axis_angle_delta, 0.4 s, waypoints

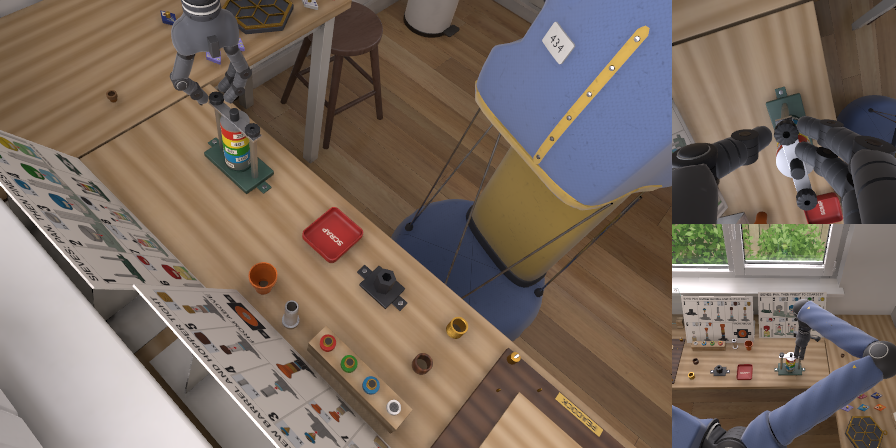R 699 -329 922, -1 0 -100, -100 3 1, 25, tips 0 -25 176, 15 23 178, -15 23 178. Base. Camera 894 359 1621, -33 -41 -85, -87 48 11

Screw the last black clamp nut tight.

position: -0.1 0.1 0.1; rotation: 0.00 0.00 1.00 44.3; gripper: 2.5; thumb: 0.0 0.0 0.0; index: 0.0 0.0 0.0; middle: 0.0 0.0 0.0
base: 0.0 0.1 0.0
